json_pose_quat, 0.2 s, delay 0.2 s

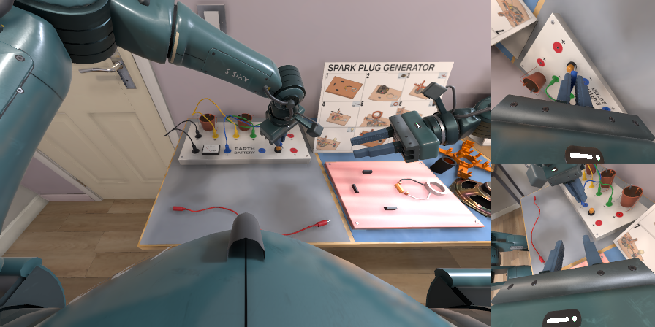R 408 -279 160, 22 80 -55, 97 -26 1, 36. L 497 -104 106, 36 -13 -92, -55 77 -32, 10. Base. Head 0 49. Camera 107 0 439, 66 0 -75, 0 -100 0
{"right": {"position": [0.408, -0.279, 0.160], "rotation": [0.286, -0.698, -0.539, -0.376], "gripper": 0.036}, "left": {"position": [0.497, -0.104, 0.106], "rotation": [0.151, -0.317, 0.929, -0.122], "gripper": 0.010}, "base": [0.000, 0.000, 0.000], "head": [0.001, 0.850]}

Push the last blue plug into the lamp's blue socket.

{"left": {"position": [0.513, -0.076, 0.103], "rotation": [0.305, -0.154, 0.938, -0.060], "gripper": 0.000}}
